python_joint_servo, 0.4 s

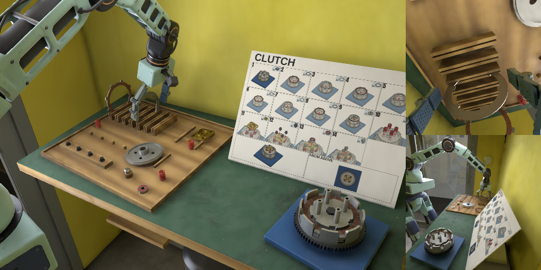R joints -8 60 19 70 4 49 -83, 604 294 64, -5 34 -94, -99 -14 0, 121. Torso joints 400. Base. Camera 8 -545 610, 59 60 -54, 69 -72 -6
arm.servo_j([-0.141, 1.040, 0.334, 1.221, 0.075, 0.848, -1.452])
arm.gripper.move(0.121)
torso.move(0.400)
base.move(0.000, 0.000, 0.000)

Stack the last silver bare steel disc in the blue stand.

arm.gripper.move(0.104)
